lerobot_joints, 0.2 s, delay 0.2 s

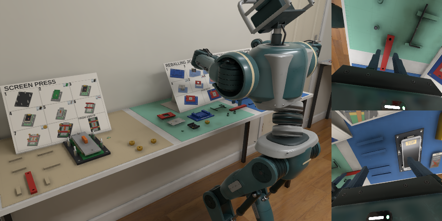R joints 96 77 -92 102 -87 94 -155, 417 -418 139, -1 1 -100, 0 -100 -1, 110. L joints 93 -18 -106 77 -84 75 3, 337 -176 42, 0 0 -100, 100 -2 0, 34. Torso joints 345. Base. Camera -575 960 564, 76 -53 -37, -58 -82 -2
{"right_j1.pos": 95.5, "right_j2.pos": 77.0, "right_j3.pos": -91.6, "right_j4.pos": 101.8, "right_j5.pos": -87.5, "right_j6.pos": 93.8, "right_j7.pos": -155.2, "right_grip.pos": 100, "left_j1.pos": 92.7, "left_j2.pos": -18.4, "left_j3.pos": -105.8, "left_j4.pos": 77.0, "left_j5.pos": -83.5, "left_j6.pos": 74.7, "left_j7.pos": 3.2, "left_grip.pos": 31, "t1.pos": 345.4, "forward.pos": 0.0, "left.pos": 0.0, "turn_left.pos": 0.0}

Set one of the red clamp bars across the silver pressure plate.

{"right_j1.pos": 95.5, "right_j2.pos": 77.0, "right_j3.pos": -91.6, "right_j4.pos": 101.8, "right_j5.pos": -87.5, "right_j6.pos": 93.8, "right_j7.pos": -155.2, "right_grip.pos": 100, "left_j1.pos": 89.9, "left_j2.pos": -19.0, "left_j3.pos": -108.3, "left_j4.pos": 75.3, "left_j5.pos": -85.2, "left_j6.pos": 72.5, "left_j7.pos": 3.1, "left_grip.pos": 31, "t1.pos": 345.5, "forward.pos": -0.1, "left.pos": 0.1, "turn_left.pos": 0.0}
